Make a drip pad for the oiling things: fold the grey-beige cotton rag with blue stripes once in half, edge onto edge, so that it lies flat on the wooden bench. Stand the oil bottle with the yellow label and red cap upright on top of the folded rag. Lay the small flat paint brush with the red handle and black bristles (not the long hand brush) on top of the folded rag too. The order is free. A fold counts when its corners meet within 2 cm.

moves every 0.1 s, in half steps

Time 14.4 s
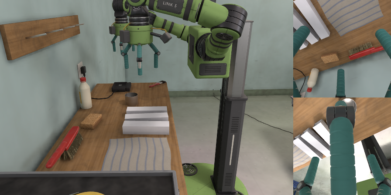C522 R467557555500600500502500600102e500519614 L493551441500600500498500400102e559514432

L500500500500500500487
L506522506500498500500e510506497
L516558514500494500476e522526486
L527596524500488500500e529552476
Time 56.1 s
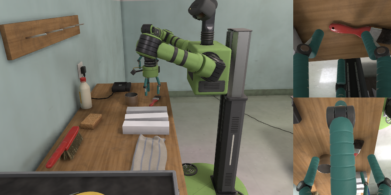C522 R499591613500600499592501539102e531553670 L502613553500600499467501595065e500538484

R493460612503520499500 L501592539
R494464597503518499500 L500566517
R496470579503514499500
R497480552
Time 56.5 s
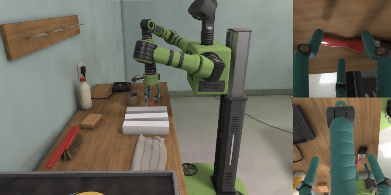C522 R498585628500600500595500530102e541555676 L502623557500600500468501595066e496545490

R498490525502504501500
R499496508 L500502500
hold
R500500500
hold
L497504497500506500500
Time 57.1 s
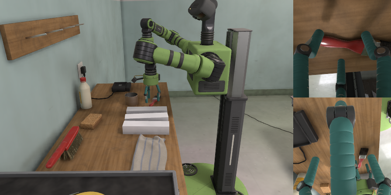C522 R498584630500600500596500529102e542555677 L502623557500600500468500595066e496545490

L492512493500516500500
L491518490500522500500
L492524493500524500500e498512495
L496520494500520500480e498508499
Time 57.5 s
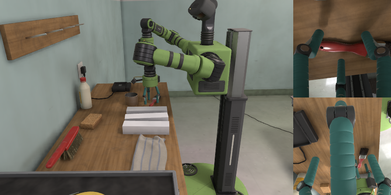C522 R498584630500600500596500529102e542555677 L501626556500600500477500597065e496547489

L501510498
L505502498500506500462
L507498498
L505498498500502500469
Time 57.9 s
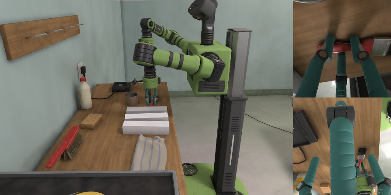C522 R498584630500600500596500529102e542555677 L501627555500600500483500599029e496547489

L503498499500500500500
hold
hold
L502494501
L502480501
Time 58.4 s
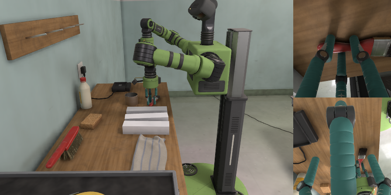C522 R498584630500600500596500529102e542555677 L501627555500600500483500599028e496547489

L500460500
L500436500
L500434500
L500452500
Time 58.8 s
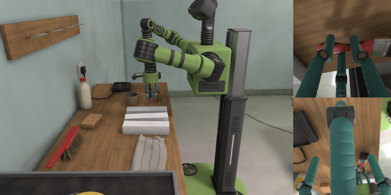C522 R498584630500600500596500529102e542555677 L501618555500600500483500599028e497543488

hold
hold
hold
hold
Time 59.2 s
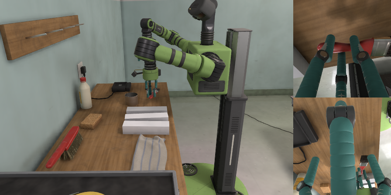C522 R498584630500600500596500529102e542555677 L501616555500600500483500598028e498542487

L493470472e515482469
L486442444e529470436
L482428407e544472399
L485436385e552486381
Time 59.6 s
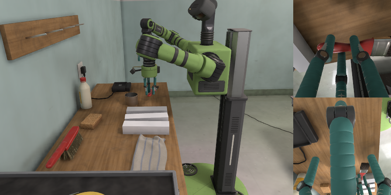C522 R498584630500600500596500529102e542555677 L500609548500600500483500598028e501538479

L487456366e561502369
L490476359e569516367
L492490353e580528369
L493498351e588538376
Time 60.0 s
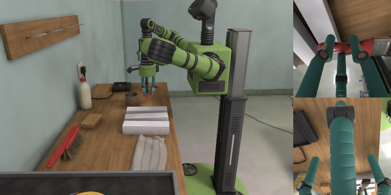C522 R498584630500600500596500529102e542555677 L497603526500600501483499598028e512540457

L495500350e595546385
L495500350e602548396
L497502351
L497502351
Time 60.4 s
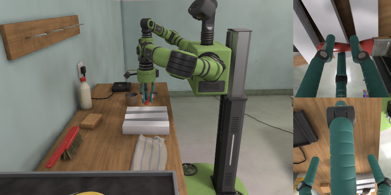C522 R498584630500600500596500529102e542555677 L496603501500600501483499599028e529548439

L498502349
L498502349
L498502349
L500502349
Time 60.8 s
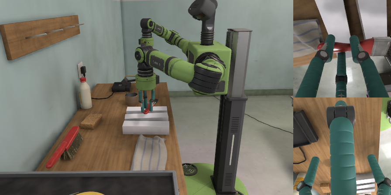C522 R498584630500600500596500529102e542555677 L496603480500600501483499599028e545558429

L500502349
L500504349
L499516351
L499532358
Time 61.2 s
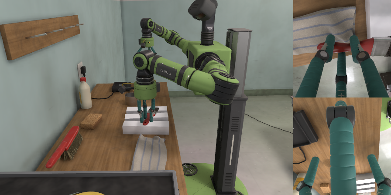C522 R498584630500600500596500529102e542555677 L496603453500600501483499599028e557564426

L498560379498500499500
L499584406
L500594441
L500588468
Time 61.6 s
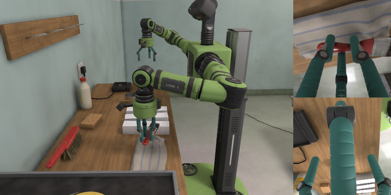C522 R498584630500600500596500529102e542555677 L495615436501600501483499599028e563568425

L501572485
L499556496
L501534498
L500518500
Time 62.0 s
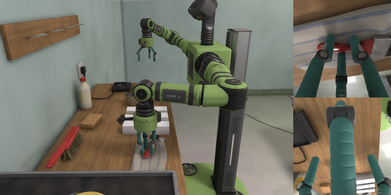C522 R498584630500600500596500529102e542555677 L495625435500600500483500599028e564569425

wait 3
L500500500500500500510
L500500500500500500507
hold
hold
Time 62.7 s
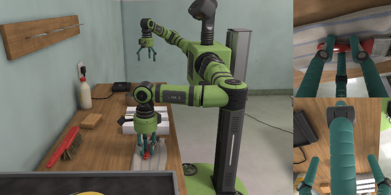C522 R498584630500600500596500529102e542555677 L495626435500600500483500599028e565569425

hold
hold
L500498500
L500488500
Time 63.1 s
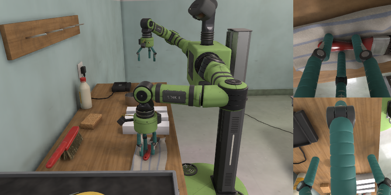C522 R498584630500600500596500529102e542555677 L495625435500600500483500599035e565569425

L500474500
L500448500
L499426504
L492402516504498508500
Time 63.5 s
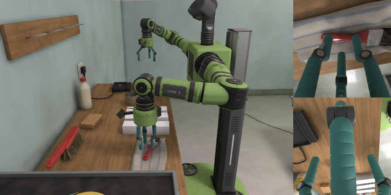C522 R498584630500600500596500529102e542555677 L495617435500600500483500599035e564569425

L483392536510494514507
L469400565515490524500
L457422593519486530518
L447450615522484533500
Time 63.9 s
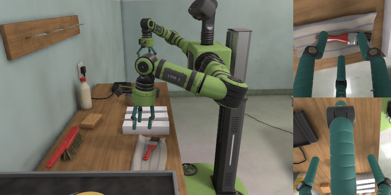C522 R498584630500600500596500529102e542555677 L490601446486599508478489597053e563567425

L443472626524482536513
L441486632524482536500
L441492634523482538513
L441494634525484538500
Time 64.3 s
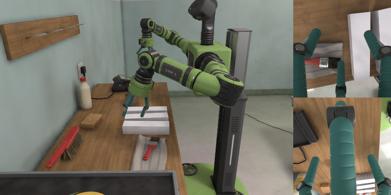C522 R498584630500600500596500529102e542555677 L482599464468593516472475593073e560565425

L440494636525484538514
L441494634525484538500
L439494633525482538514e445480513
L437496633525482538500
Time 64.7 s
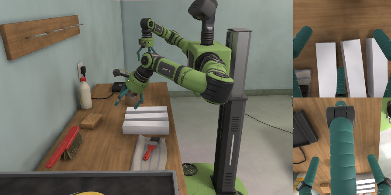C522 R498584630500600500596500529102e542555677 L470598488445580523470455584098e553564426

L435498632525484538506
L433504631525484538500
L432508629524484540500
L428512627524484540500
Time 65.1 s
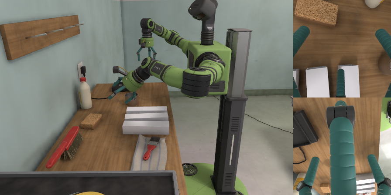C522 R498584630500600500596500529102e542555677 L459598509427563526474439575102e537560432

L426512627524486540500
L422514625525486538500
Re500500500 L423516624525484538500e378552601
Re502500501 L421518618524482540500e389562612
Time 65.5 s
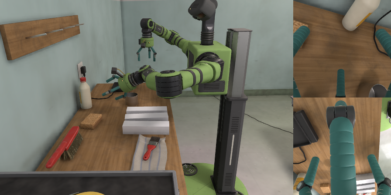C522 R498584630500600500596500529102e542555677 L447600529414543526482426564102e516565445

L416522613524482540500
L411530604522486535500
L406536592517488529500
L410540570
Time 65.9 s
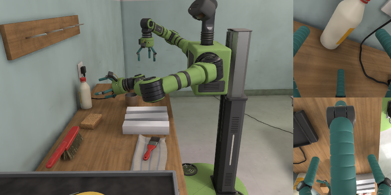C522 R498584630500600500596500529102e542555677 L432605546405524522491416554102e502577464

L421540551
L446530528
L472518514
hold
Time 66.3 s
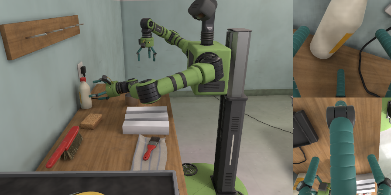C522 R498584630500600500596500529102e542555677 L424609551405521521493415553102e499582473

hold
hold
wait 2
L478504501
L457508502e495498515
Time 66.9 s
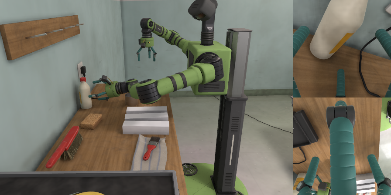C522 R498584630500600500596500529102e542555677 L423610551405521521493415553102e498582474

L439512504e491500526
L435514509e488500534
L437514512e489504537
L443512512500500500476e489502538
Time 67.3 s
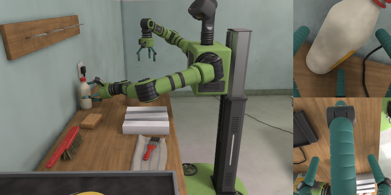C522 R498584630500600500596500529102e542555677 L413612552405521521493416553102e497582479

L459508507
L479504499500500500460
hold
hold
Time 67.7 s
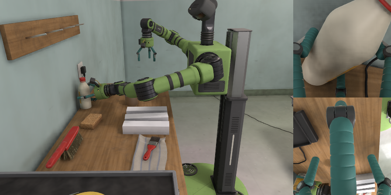C522 R498584630500600500596500529102e542555677 L408613553405521521493415553080e496582482

L499500497
L498498499
L500486500
L500468500
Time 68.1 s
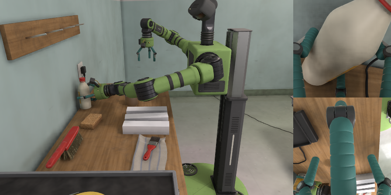C522 R498584630500600500596500529102e542555677 L408613553405521521493415553080e496582482

L500438500
L500420500
L502432501
L502460501
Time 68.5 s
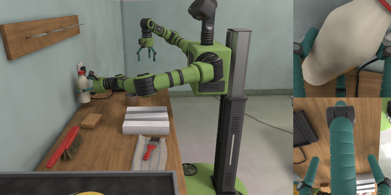C522 R498584630500600500596500529102e542555677 L408602552405521521493415553080e495576480

hold
hold
hold
hold
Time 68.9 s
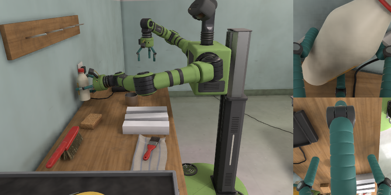C522 R498584630500600500596500529102e542555677 L408601553405521521493415553080e495576480

L525484471
L549472439500502500500
L569466405e543470390
L577470389500504500500
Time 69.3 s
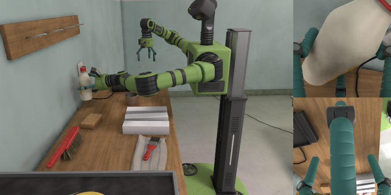C522 R498584630500600500596500529102e542555677 L413597545405521522493416553080e499573471

L576480378500504500500
L573486375500504500500
L572492373500504500500
L573494371500506500500
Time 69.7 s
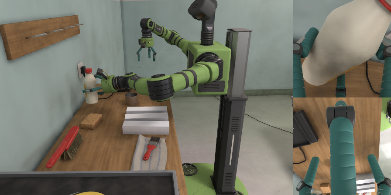C522 R498584630500600500596500529102e542555677 L425595525405521524494415553080e511571450

L573496371
L575496371500506500500
L574498373
L576498374500504500500
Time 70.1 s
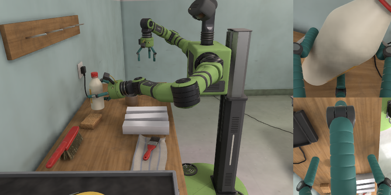C522 R498584630500600500596500529102e542555677 L437594504406521527496415553080e533570434

L578498375500504500500
L580498375500506500500
L581498376500506500500
L581498376
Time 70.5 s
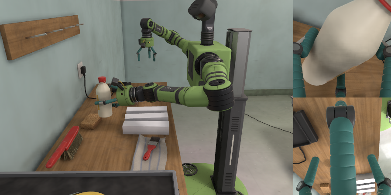C522 R498584630500600500596500529102e542555677 L450594483407521529498415553080e558569425

L583498377500504500500
L583498377500504500500
L583500377500506500500
L583500377
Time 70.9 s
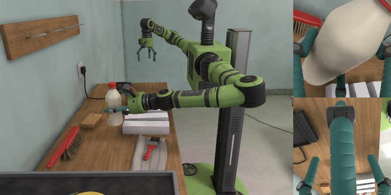C522 R498584630500600500596500529102e542555677 L463593463407521531499415553080e581567426

L583500377500506500500e596472527
L583498377
L583498377500504500500
L583500378500504500500
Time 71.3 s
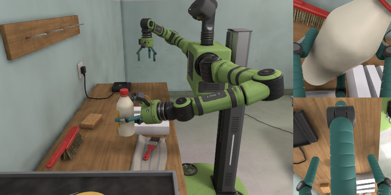C522 R498584630500600500596500529102e542555677 L476594443408521534500415553080e596563430

L583512378500504500500
L579528383
L566552402
L550570424
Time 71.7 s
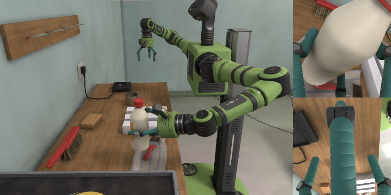C522 R498584630500600500596500529102e542555677 L489597425409521536501415553080e601563433

L531574454
L517570474
L508556488
L504542495
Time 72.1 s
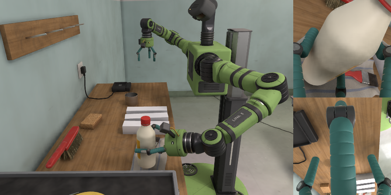C522 R498584630500600500596500529102e542555677 L493609418409521536501415553080e599567432

L501526498
hold
hold
hold
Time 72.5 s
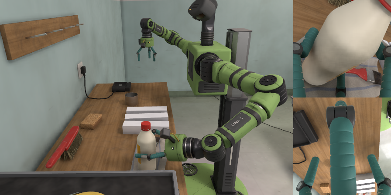C522 R498584630500600500596500529102e542555677 L493612418409521536501415553080e598569431

hold
L501498503500500500521
L503496503
L503496503
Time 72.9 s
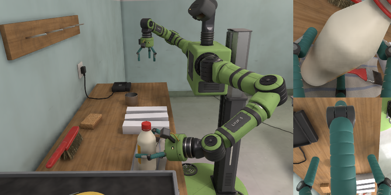C522 R498584630500600500596500529102e542555676 L493612418409521536501415553092e598569431

L506496502
L518482496
L536464487
L558440478
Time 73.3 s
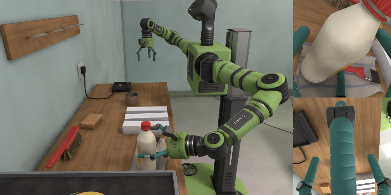C522 R498584630500600500596500529102e542555676 L496609418409521535501415553101e601567432

L576422471
L583408468
L586400466
L583400468
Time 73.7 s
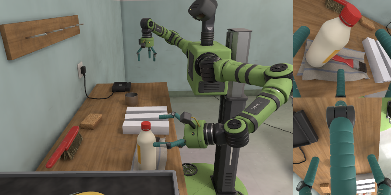C522 R498584630500600500596500529102e542555676 L508595413409521535501415553101e609560437

L576408471
L551436482
L527466490
hold
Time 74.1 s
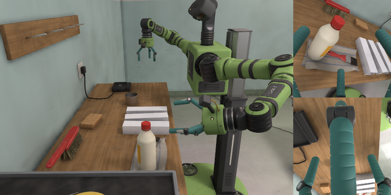C522 R498584630500600500596500529102e542555676 L518583409409521535501415553101e613554441

hold
hold
hold
hold
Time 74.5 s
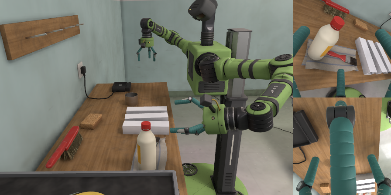C522 R498584630500600500596500529102e542555676 L519583409409521536501415553101e613554442

hold
hold
hold
hold
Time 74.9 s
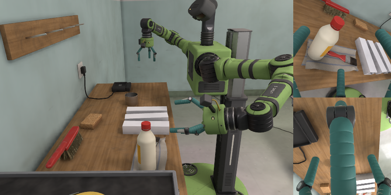C522 R498584630500600500596500529102e542555676 L518583409409521536501415553101e613554441

hold
hold
hold
hold
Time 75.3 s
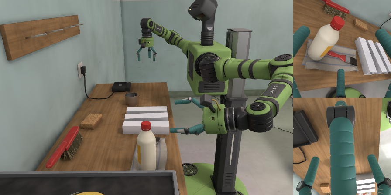C522 R498584630500600500596500529102e542555676 L519583409409521536501415553101e613554441

done
